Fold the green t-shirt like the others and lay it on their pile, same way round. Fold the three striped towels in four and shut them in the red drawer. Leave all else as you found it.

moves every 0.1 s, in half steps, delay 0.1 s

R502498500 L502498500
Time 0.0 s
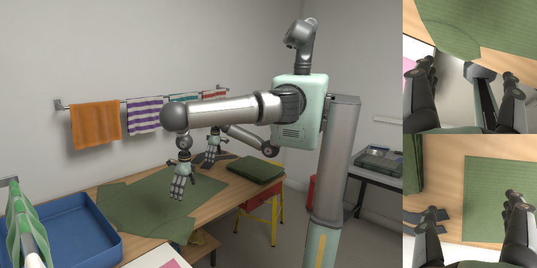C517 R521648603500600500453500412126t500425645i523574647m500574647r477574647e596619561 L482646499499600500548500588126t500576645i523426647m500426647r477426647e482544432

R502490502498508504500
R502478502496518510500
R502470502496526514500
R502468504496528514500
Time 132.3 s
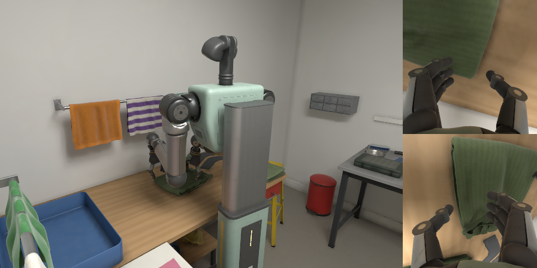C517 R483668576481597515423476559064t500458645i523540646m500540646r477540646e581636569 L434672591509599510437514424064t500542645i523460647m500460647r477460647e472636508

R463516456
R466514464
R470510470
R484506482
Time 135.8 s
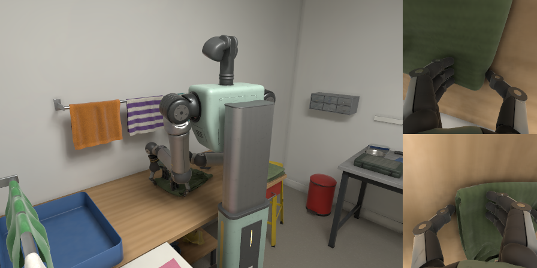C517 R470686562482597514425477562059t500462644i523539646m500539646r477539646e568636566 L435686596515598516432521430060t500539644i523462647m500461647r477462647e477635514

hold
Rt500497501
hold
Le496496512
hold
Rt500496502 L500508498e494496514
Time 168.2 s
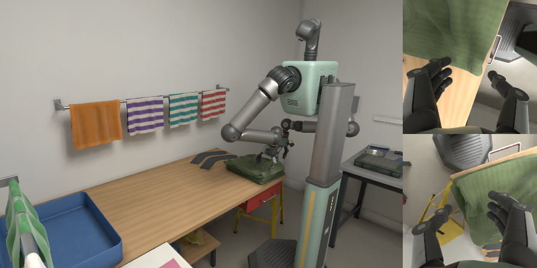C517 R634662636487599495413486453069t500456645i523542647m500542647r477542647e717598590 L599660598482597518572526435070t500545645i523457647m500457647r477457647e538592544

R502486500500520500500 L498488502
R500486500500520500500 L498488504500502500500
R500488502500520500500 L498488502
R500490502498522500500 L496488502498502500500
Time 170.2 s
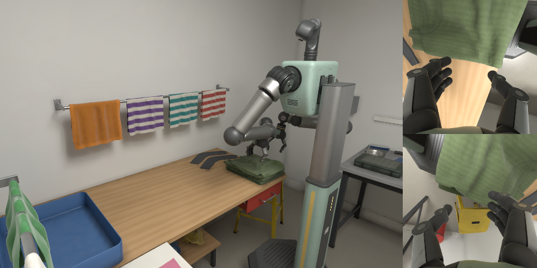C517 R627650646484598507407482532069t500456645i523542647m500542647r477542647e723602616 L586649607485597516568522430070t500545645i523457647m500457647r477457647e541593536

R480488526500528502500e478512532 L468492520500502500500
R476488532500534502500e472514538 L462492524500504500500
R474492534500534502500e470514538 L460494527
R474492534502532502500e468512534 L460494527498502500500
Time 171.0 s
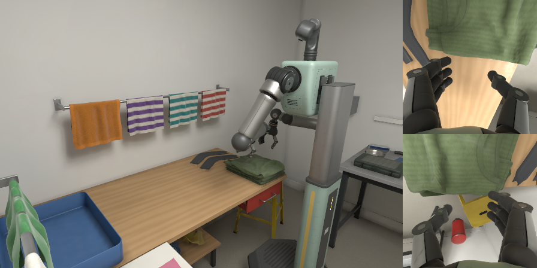C517 R617647660486598515431480569069t500456645i523542647m500542647r477542647e712607630 L571647618487598516565521427070t500545645i523457647m500457647r477457647e551600534

R492498510500510502500 L488498508500502500500e506504506
hold
hold
hold
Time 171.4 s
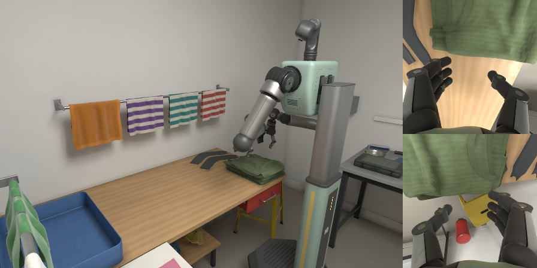C517 R616647662486598515436479574069t500456645i523542647m500542647r477542647e709608632 L568647620487598516564520426070t500545645i523457647m500457647r477457647e553601535

hold
R496506500500500498500t500501500i500499500 L502504508t500499501
R490512502498500496500i500498500m500499500r500499500 L504510514498500498500t500498501i500502500m500501500r500501500e524514512
R486516502496500496500t500502500i500499500 L506516518496500496500t500497500i500501499e532518518
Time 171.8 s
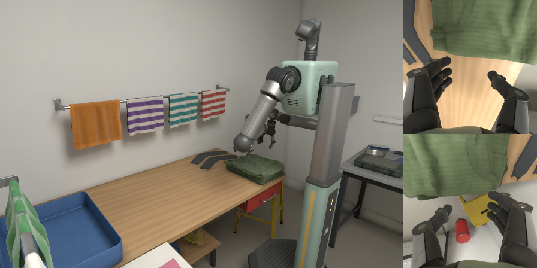C517 R615648662487598515435480574069t500456645i523542647m500542647r477542647e708608632 L568648621487598516564520426070t500545645i523457647m500457647r477457647e554601535

R484520500496500496500t500508499i500496499m500496499r500496499 L506520520494500496500t500492499i500504499m500504499r500504499e530518524
R484524500494500496500t500502500i500497500m500497500r500497500 L506524522494500496500t500498500i500502500m500502500r500503500e532518528
R484528500494500496500t500504500i500497500 L506526522494500494500t500497500i500502501m500502500r500502500
R484530500494500494500t500512499i500493500m500493500r500493500 L506530522494500494500t500489499i500507500m500506500r500506500
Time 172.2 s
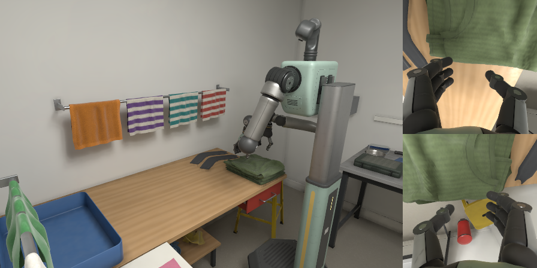C517 R611653663490599511435486574062t500460645i523539646m500540647r477539647e702610630 L569653626490599511565515426063t500540645i523460646m500459647r477460647e561605540

R486534500494500494500t500503500i500497500m500497500r500497500 L506534520494500494500t500497500i500503500m500503500r500503500
R488536500494500494500t500502500 L504536516494500496500t500499500i500501500m500501500r500501500
R490538500494500494500t500505499i500496500m500496500r500496500 L504538512494500496500t500496500i500503500m500503500r500503500e558516515
R494536500494500496500t500501500i500498500m500497500r500497500 L502538506496500494500t500499500i500502500m500502500r500501500e560514511
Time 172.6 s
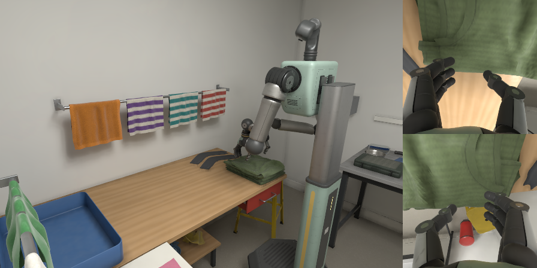C517 R608661663495600506434492575054t500465645i523535646m500536647r477536647e695612627 L570661630495600506566508425056t500536645i523463647m500463647r477463647e570609546

R498536500494500496500t500504500m500498500r500498500 L502538502496500494500i500501500m500501500e552510515
R502534498t500498500m500499500r500499500 L502534502t500494499i500504499m500504499r500504499e544506513
R500532498 L502532500t500501500i500502500m500503500r500503500e544506507
R502530498t500498500 L502530498e542504505
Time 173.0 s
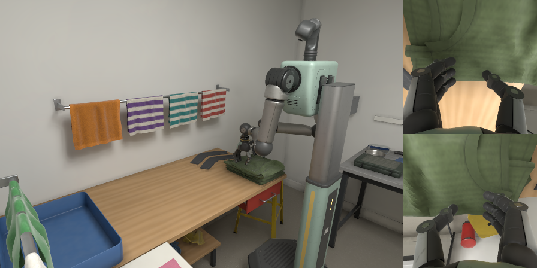C517 R607669663498600502434497575049t500467645i523533646m500534647r477533647e690612624 L571669631498600503566503425049t500532644i523466646m500466646r477466646e582612548

R502524500 L502524498e536502506
R502512498 L500514498e520500504
R500502498 Le506500502
hold
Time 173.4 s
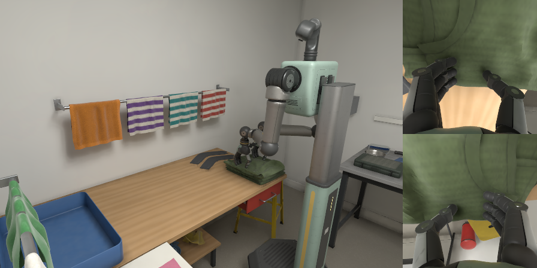C517 R607674663497600502434496575050t500466645i523533646m500533647r477533647e690612622 L571674631498600503566504425050t500534645i523467647m500467647r477467647e590612549

hold
hold
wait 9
R498498502 L498498502
R494498506 L496498506
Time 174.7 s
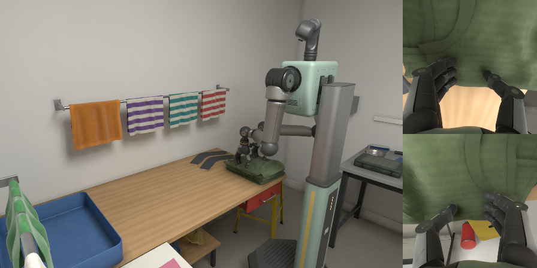C517 R607674663497600502434496575050t500466645i523533646m500533647r477533647e690612622 L571674631498600503566504425050t500535645i523467647m500467647r477467647e590612549

R492500508 L494500508
R492500508 L492500508
R494498506 L492498506
R494498506 L494498506
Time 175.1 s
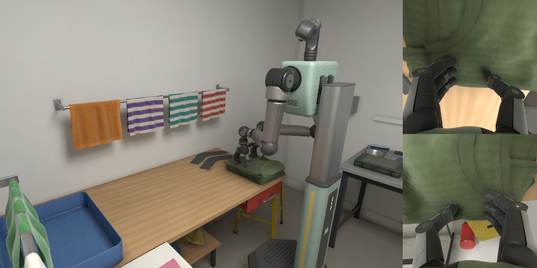C517 R606674665497600502434497575050t500466645i523533646m500533647r477533647e688613623 L569674633498600503566504425050t500535645i523467647m500467647r477467647e590612551

hold
hold
hold
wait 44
R500506498 L502504500
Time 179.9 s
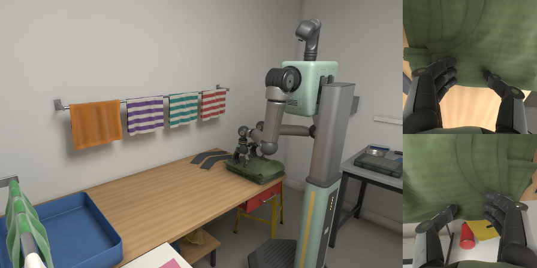C517 R605674666497600502434496575050t500466645i523533646m500533647r477533647e687613624 L568674634498600503566504425050t500535645i523467647m500467647r477467647e590612552

R498512498 L502510502
R496508500 L500506504
R494500504 L496502506
R492500506 L492500508
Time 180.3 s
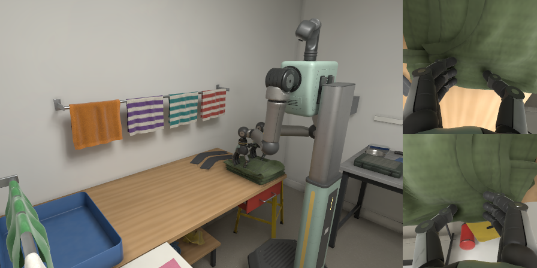C517 R604675666497600502434497575050t500465645i523533646m500533647r477533647e686613624 L568675634498600503566504425050t500535645i523467647m500467647r477467647e592612553

R492500508 L492500508r500499500
R492500508 L492498508
R492498508 L494498508
R494498508 L494498506
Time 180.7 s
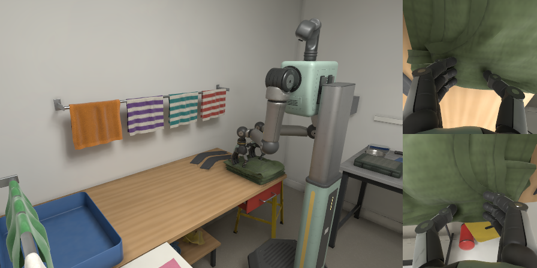C517 R603676668498600502434497575050t500465645i523533646m500533647r477533647e683613624 L567675636498600503566504425050t500535645i523467647m500467647r477467647e592612556

R494500506 L494500506t500499500
R496500502t500500501
hold
L500498498
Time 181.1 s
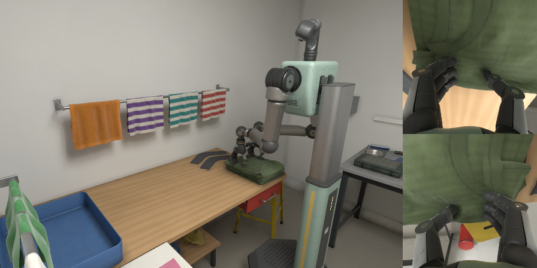C517 R601676669498600502434497575051t500465645i523533646m500533647r477533647e682613625 L566675638498600503566504425050t500535645i523467647m500467647r477467647e593612557

hold
Rt500502500
Lt500499501
Rt500502499
hold
hold
Lt500499500
hold
hold
Lt500500499
hold
hold
hold
hold
hold
hold
hold
hold
hold
Lt500499500
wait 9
Rt500502500
hold
hold
Rt500501500
hold
hold
hold
hold
hold
hold
Lt500500501
Lt500500501
Lt500500501
Lt500500499
Lt500500499
Rt500500499
hold
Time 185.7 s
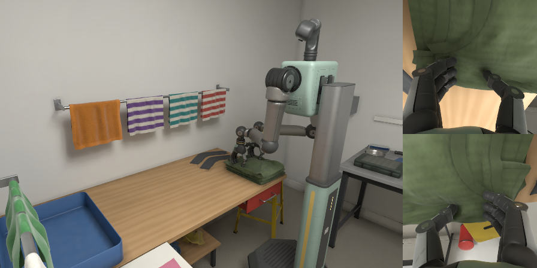C517 R601675669497600502434496575050t500465645i523533646m500533647r477533647e682613625 L565675638498600503566504425050t500535645i523467647m500467647r477467647e592612557

hold
hold
Rt500500501
Lt500499500
Rt500501501
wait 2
R500500500500500498500
R500504500496500494500 L500502498498500500500
R498508498490500492500 L500504500496500498500
R494506500492500494500 L496502504
